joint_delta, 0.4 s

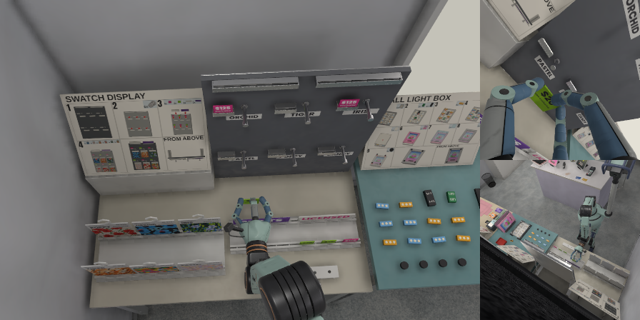R joints -20 46 121 20 -72 58, 608 140 255, 98 1 -19, 9 -88 46, 36, tips 0 -37 147, -6 -3 134, -29 18 147. Torso joints 309. Base. Camera 207 200 1425, 41 -2 -91, -5 -100 0

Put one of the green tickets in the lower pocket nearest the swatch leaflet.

R470500349558636435485t500504500i500500500m504495499 B500500500
